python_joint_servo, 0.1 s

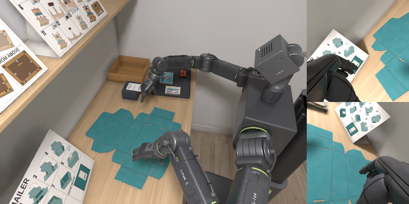R joints 79 35 -72 83 91 -65 -11, 587 -84 1001, -9 4 -100, 56 83 -2, 60, tips 13 -11 103, 13 88 104, 5 37 63, -8 34 55, -18 32 50. L joints 144 88 -128 135 75 -75 49, 417 311 1075, 0 0 -100, -100 0 0, 81, tips 13 10 103, 18 -89 104, 3 -90 105, -11 -90 102, -24 -88 86. Torso joints 719. Base. Camera 252 688 1763, 27 -68 -69, -93 -38 1
right.servo_j([1.372, 0.611, -1.261, 1.443, 1.587, -1.141, -0.185])
right.gripper.move(0.060)
right.move_thumb(0.013, -0.011, 0.103)
right.move_index(0.013, 0.088, 0.104)
right.move_middle(0.005, 0.037, 0.063)
right.move_ring(-0.008, 0.034, 0.055)
right.move_little(-0.018, 0.032, 0.050)
left.servo_j([2.505, 1.534, -2.226, 2.364, 1.311, -1.308, 0.862])
left.gripper.move(0.081)
left.move_thumb(0.013, 0.010, 0.103)
left.move_index(0.018, -0.089, 0.104)
left.move_middle(0.003, -0.090, 0.105)
left.move_ring(-0.011, -0.090, 0.102)
left.move_little(-0.024, -0.088, 0.086)
torso.move(0.719)
base.move(0.000, 0.000, 0.000)

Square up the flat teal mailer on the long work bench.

right.servo_j([1.217, 0.626, -1.113, 1.314, 1.688, -1.103, -0.608])
right.gripper.move(0.061)
right.move_thumb(0.013, -0.010, 0.103)
right.move_index(0.014, 0.089, 0.104)
right.move_ring(-0.008, 0.034, 0.056)
left.servo_j([2.506, 1.533, -2.225, 2.364, 1.312, -1.309, 0.862])
